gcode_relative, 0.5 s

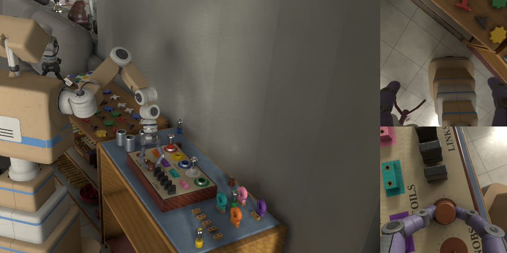R 148 -528 87, -36 -18 -92, -45 89 0, 20, tips 0 -17 145, 0 20 145. L 404 72 254, 0 0 -100, 0 -100 0, 126, tips 0 75 146, 0 -74 147. Base. Camera -1322 -980 1079, 87 18 -46, 23 -97 6

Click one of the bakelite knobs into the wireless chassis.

T1 G91 G1 X1.4 Y-2.1 Z15.4 A0.2 B0.0 C0.0 S5.1
T2 G91 G1 X0.2 Y-2.8 Z0.0 A0.1 B0.0 C0.0 S126.1
